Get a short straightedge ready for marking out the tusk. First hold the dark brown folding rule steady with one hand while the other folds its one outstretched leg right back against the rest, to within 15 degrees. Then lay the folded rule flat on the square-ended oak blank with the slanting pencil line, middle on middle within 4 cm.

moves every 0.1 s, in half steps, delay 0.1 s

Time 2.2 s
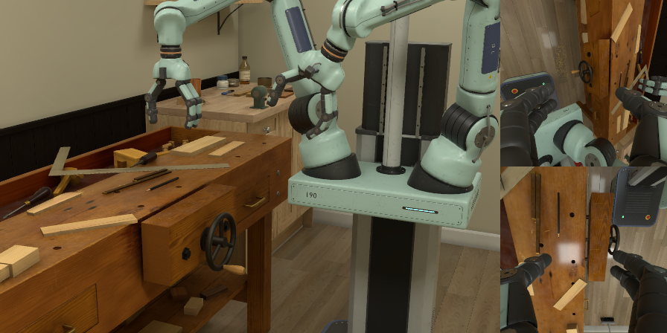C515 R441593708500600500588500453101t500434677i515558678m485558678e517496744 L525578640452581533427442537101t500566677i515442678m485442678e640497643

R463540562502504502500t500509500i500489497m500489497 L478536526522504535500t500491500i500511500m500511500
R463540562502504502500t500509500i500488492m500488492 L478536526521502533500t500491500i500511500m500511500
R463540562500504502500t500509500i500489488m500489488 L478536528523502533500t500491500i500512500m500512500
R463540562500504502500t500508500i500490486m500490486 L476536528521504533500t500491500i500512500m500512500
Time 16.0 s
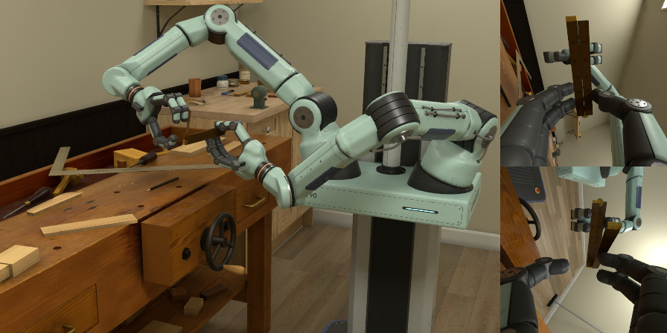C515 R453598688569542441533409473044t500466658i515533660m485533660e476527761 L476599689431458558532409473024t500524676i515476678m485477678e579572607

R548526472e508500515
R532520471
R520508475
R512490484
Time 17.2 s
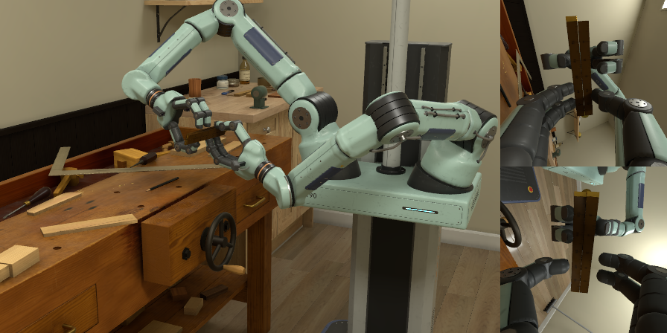C515 R465598678569542442533409473044t500466658i515533660m485533660e481521759 L476599689430458558532409473024t500524676i515476678m485477678e579572607

hold
Rt500504500i500498500m500498500
Rt500506500i500495500m500495500
hold
Rt500504500i500495500m500495500
Rt500498500i500495500m500495500
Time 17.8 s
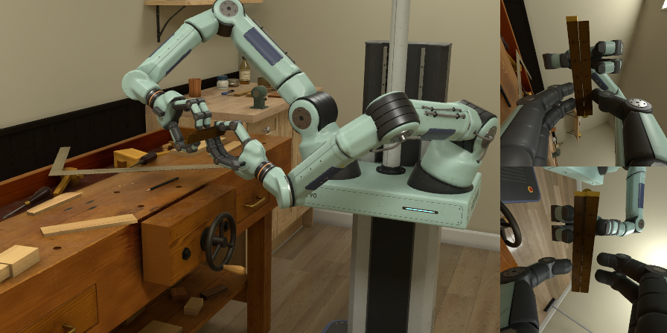C515 R465598678569542442533409473035t500471658i515528660m485528660e481522759 L476599689430458558532409473024t500524676i515477678m485477678e579572607

Ri500495500m500495500
Ri500495500m500495500
Ri500495500m500495500
Ri500495500m500495500
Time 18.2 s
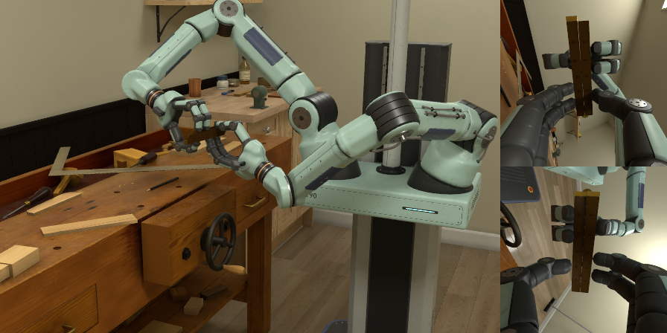C515 R465598678569542442533409473031t500469658i515522660m485522660e481522759 L476599689430458558532409473024t500524676i515477678m485477678e579572607

Ri500495500m500495500
Ri500501500m500499500
Rt500504499i500499499 Lt500483494i500517494m500516494
Rt500507499i500498499m500499499
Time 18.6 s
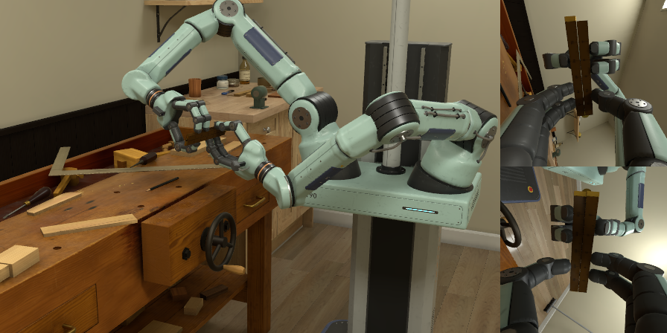C515 R465598678569542442533409473029t500469658i515520660m485519660e481521759 L476599689430458558532409473024t500523676i515476678m485477678e579572607

Rt500507498i500496498m500496498
hold
Rt500506499i500494498m500494498
Rt500506498
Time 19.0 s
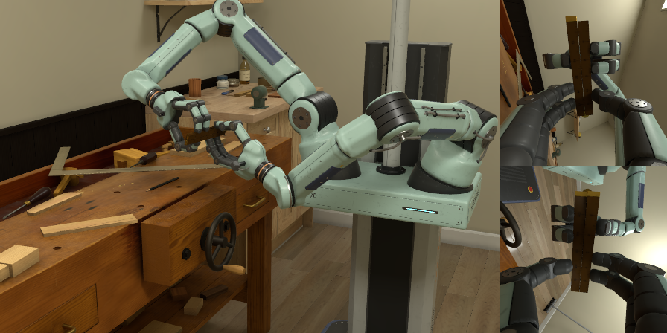C515 R465598678569542442533409473026t500472658i515520660m485520660e481521759 L476599689430458558532409473024t500524676i515477678m485477678e579572607

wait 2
Lt500488496i500511496m500510496
Lt500497499i500503499m500503499
Lt500501500i500499500m500499500
hold
Lt500501500
Li500499500m500499500
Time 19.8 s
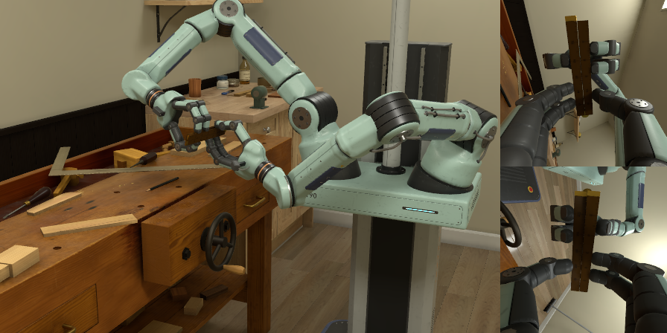C515 R465598678569542442533409473025t500472659i515520660m485519660e481522759 L476599689430458558532409473028t500526676i515475678m485475678e579572607

Lt500504500i500497500m500497500
Lt500508500i500492500m500492500
Lt500510500i500490500m500490500
Li500493500m500493500
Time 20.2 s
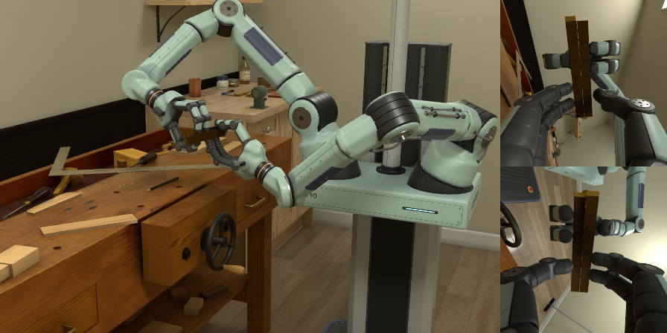C515 R465598678569542442533409473025t500472659i515520660m485519660e481522759 L476599689430458558532409473039t500532677i515469678m485470678e579572607

hold
hold
R496496503 L506502497
R486490512 L514508488
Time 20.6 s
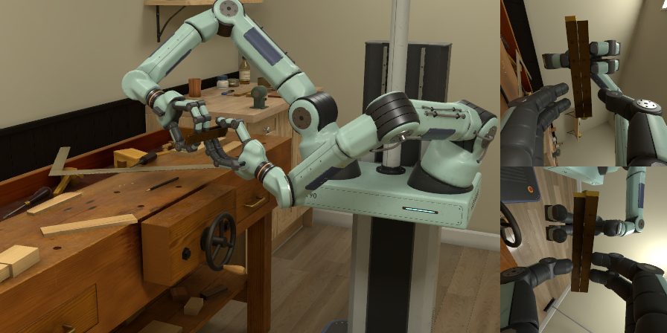C515 R465598678569542442533409473025t500472659i515520660m485519660e481522759 L476599689431458558532409473050t500537677i515464679m485465678e579572607

R470486519502502502500 L527516476
R448488514509504507500 L543526465
R433498500516506512500 L551530460
R432512478523508517500 L543526463
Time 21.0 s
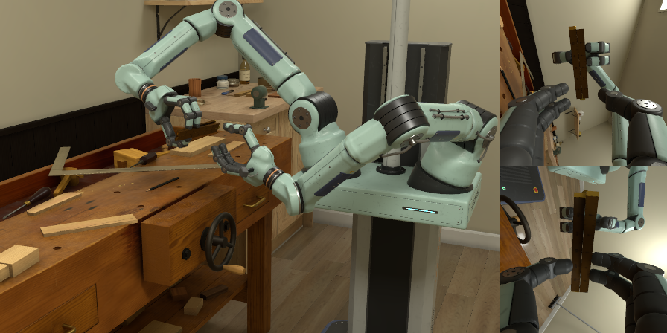C515 R455596681566549443536413467025t500472659i515520660m485519660e479523759 L484604682430458558532409473050t500537677i515464678m485465678e585574601

R436524463527510520500 L531518475
R437528457528512524500 L514508488
R436528455528512524500
R436528455528514524500 L500500500
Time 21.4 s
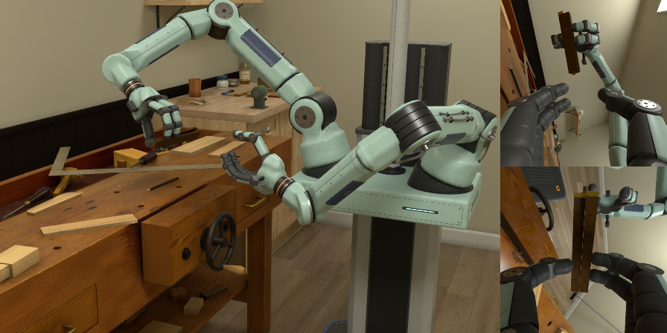C515 R441602673553569450545427448025t500472659i515520660m485519660e475523751 L488606679430458558532409473050t500537677i515464678m485465678e589575599

R436530455528514524500
R438530455530512524500
R438528453530512524500
R436530453528512526500
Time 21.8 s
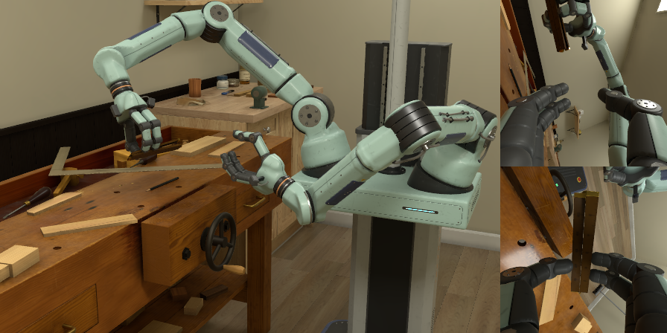C515 R427609664537585462550448431025t500472659i515520660m485519660e471526740 L488606679430458558532409473050t500537677i515464678m485465678e589575599

R436530455528512526500
R438530455528512526500
R436532453530512524500
R434534451530512524500
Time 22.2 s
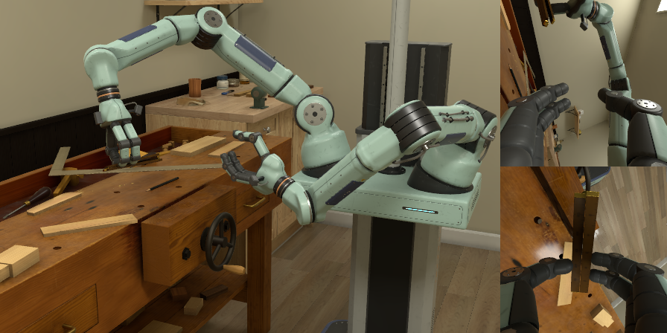C515 R413615655519596479550472418025t500472659i515520660m485519660e465530726 L488606679430458558532409473050t500537677i515464678m485465678e589575599

R434540449528512524500
R432552450524510523500
R430564452521508519500
R435574457514506514500
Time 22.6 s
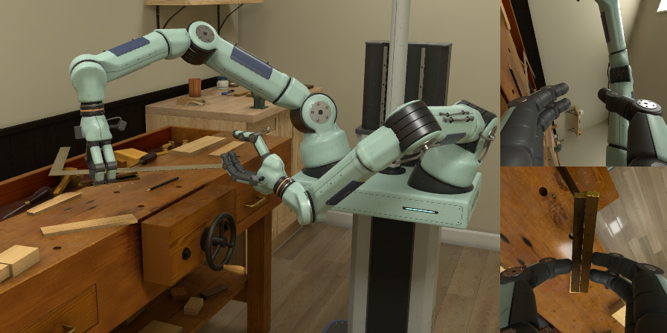C515 R398626645504600496546494411025t500472659i515520660m485519660e460542707 L488606679430458558532409473050t500537677i515464678m485465678e589575599

R446572466509504509500
R460556478
R476538486501500504500
R489518492
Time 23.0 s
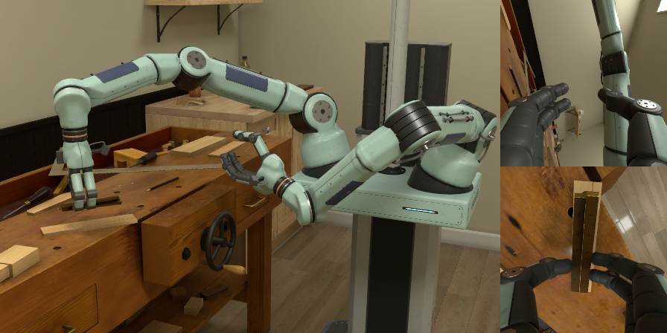C515 R389638640501600500545500411025t500472659i515520660m485519660e456556696 L488606679430458558532409473050t500537677i515464678m485465678e589575599

hold
hold
R500512500
R500526500
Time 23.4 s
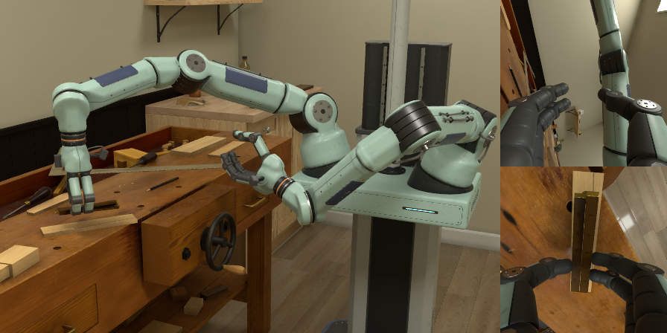C515 R389640640500600500545500411025t500472659i515520660m485519660e456557696 L488606679431458558532409473050t500537677i515464678m485465678e589575599

R502532500
R502528500
R502524500e493514505
R500520500
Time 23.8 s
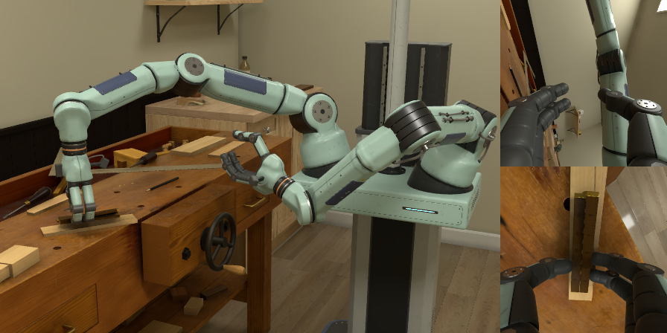C515 R389646640500600500545500411025t500472659i515520660m485519660e455560696 L488606679431458558532409473050t500537677i515464678m485465678e589575599

R500514500
Ri500496499
hold
hold
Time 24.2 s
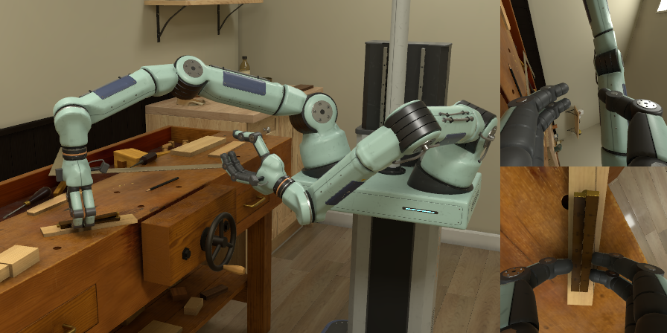C515 R389648640500600500545500411025t500472659i515520660m485519661e455561697 L488606679430458558532409473050t500537677i515464678m485465678e589575599

Rt500505498i500497499m500496498
Rt500502499i500499499m500498499
Rt500499500i500501500m500501500
hold
Rt500499500i500501500m500501500
Rt500499500i500501500m500501500
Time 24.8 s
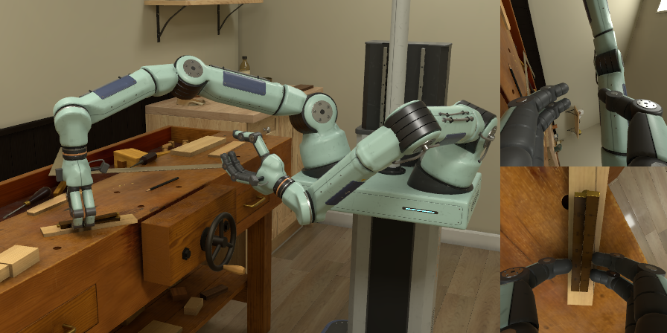C515 R389648640500600500545500411030t500469659i515522661m485522661e455561697 L488606679430458558532409473050t500537677i515464678m485465678e589575599

Rt500497500i500503500m500503500
Rt500494500i500508500m500508500
R500500500t500492501i500511499m500511499
Rt500495502i500510499m500510499
Rt500499500
Rt500502499i500502500
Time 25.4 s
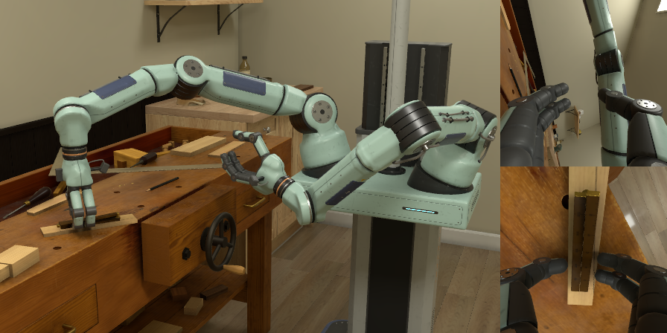C515 R389648640500600500545500411048t500462660i515533660m485532660e455561697 L488606679430458558532409473050t500537677i515464678m485465678e589575599

R500498500
R500486500t500501499
R500470500
R502448502
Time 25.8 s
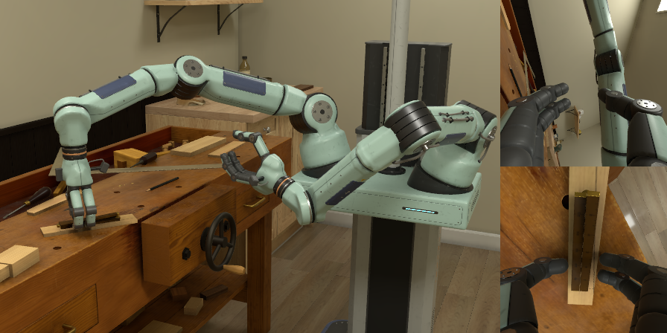C515 R389646640500600500545500411047t500464659i515534660m485534660e455559697 L488606679430458558532409473050t500537677i515464678m485465678e589575599

R509432505
R520420511
R531418516
R535424519
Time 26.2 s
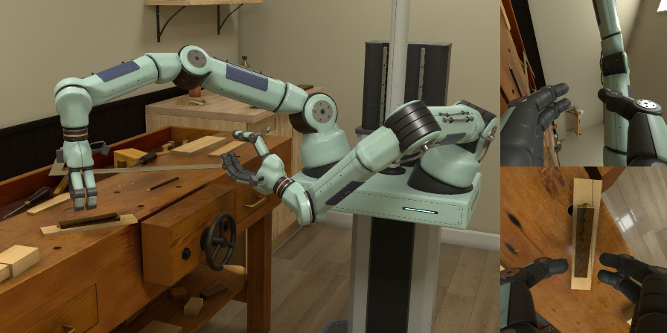C515 R391631641500600500545500411047t500464659i515534660m485534660e459548700 L488606679431458558532409473050t500537677i515464678m485465678e589575599

R535434519
R528452514
R520468509
R509484505
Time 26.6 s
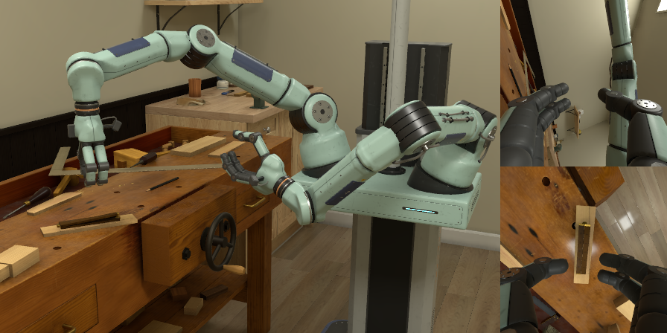C515 R398619645500600499545500411047t500464658i515534660m485534660e463538705 L488606679431458558532409473050t500537677i515464678m485465678e589575599

hold
hold
hold
hold
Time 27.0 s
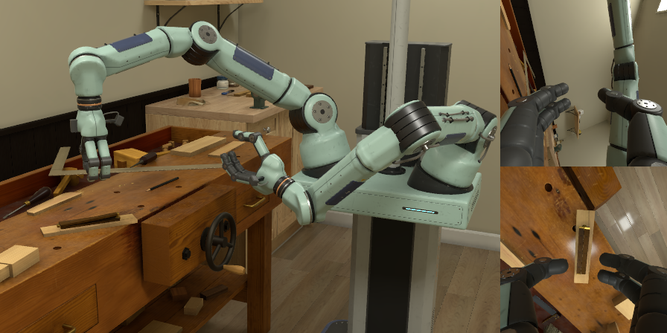C515 R398618645500600500545500411047t500464658i515534660m485534660e463538705 L488606679430458558532409473050t500537677i515464678m485465678e589575599

hold
hold
hold
hold
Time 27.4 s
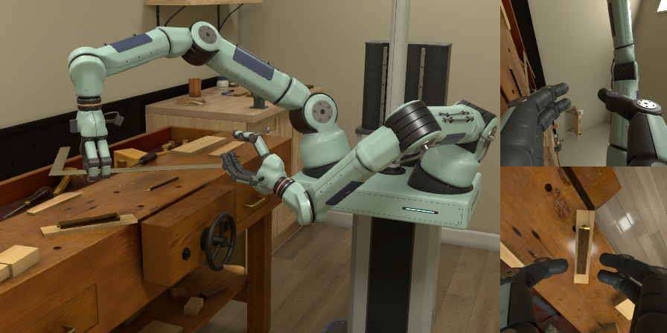C515 R398618645500600500545500411047t500464658i515534660m485534660e463538705 L488606679430458558532409473050t500537677i515464678m485465678e589575599

hold
hold
hold
hold
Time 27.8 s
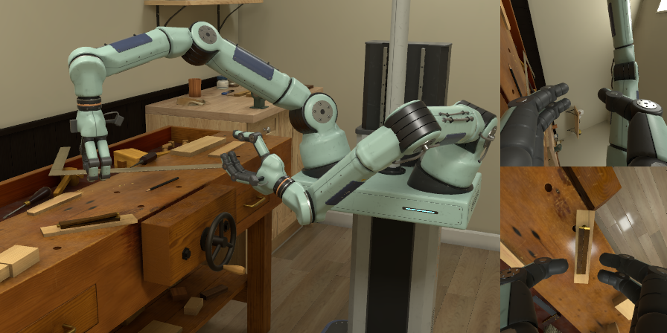C515 R398618645500600500545500411047t500464658i515534660m485534660e463538705 L488606679430458558532409473050t500537677i515464678m485465678e589575599

done
